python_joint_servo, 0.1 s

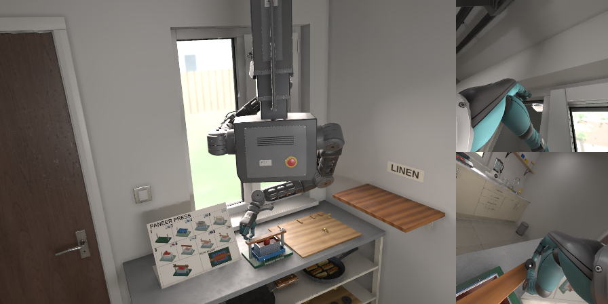R joints 39 6 -105 94 87 -53 -72, 45 141 123, -25 11 -96, -84 47 27, 9, tips 18 28 106, 18 61 108, 7 44 68, -10 41 60. L joints 90 -3 -54 105 -64 -108 55, 431 55 967, 87 48 9, 31 -42 -85, 96, tips 15 12 123, 21 -106 124, 4 -106 125, -13 -107 122. Torso joints 599. Base. Camera -1312 71 982, 95 10 -28, 8 -99 -7
right.servo_j([0.673, 0.110, -1.841, 1.647, 1.523, -0.917, -1.253])
right.gripper.move(0.009)
right.move_thumb(0.018, 0.028, 0.106)
right.move_index(0.018, 0.061, 0.108)
right.move_middle(0.007, 0.044, 0.068)
right.move_ring(-0.010, 0.041, 0.060)
left.servo_j([1.569, -0.047, -0.944, 1.834, -1.120, -1.882, 0.952])
left.gripper.move(0.096)
left.move_thumb(0.015, 0.012, 0.123)
left.move_index(0.021, -0.106, 0.124)
left.move_middle(0.004, -0.106, 0.125)
left.move_ring(-0.013, -0.107, 0.122)
torso.move(0.599)
base.move(0.000, 0.000, 0.000)

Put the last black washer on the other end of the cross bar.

right.servo_j([0.705, 0.080, -1.880, 1.677, 1.412, -0.911, -1.125])
right.gripper.move(0.007)
right.move_thumb(0.018, 0.029, 0.106)
right.move_index(0.019, 0.059, 0.107)
right.move_middle(0.006, 0.044, 0.068)
